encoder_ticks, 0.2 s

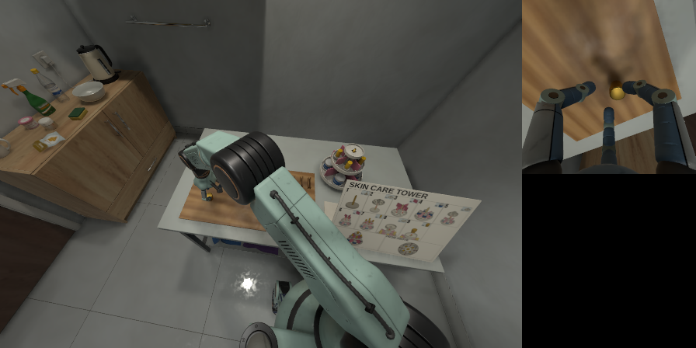R joints -52 59 70 -5 49 -62, 381 496 855, 0 -1 -100, -46 89 -1, 46, tips 0 -31 147, 27 15 146, -27 15 147. Torso joints 319. Base. Camera 38 220 1559, 55 8 -83, 14 -99 0
1460,2725,2843,1996,2600,1337,46,0,-31,147,27,15,146,-27,15,147,319,0,0,2048

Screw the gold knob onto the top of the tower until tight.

1445,2755,2802,1999,2607,1348,47,0,-32,147,27,15,146,-27,15,147,319,0,0,2048
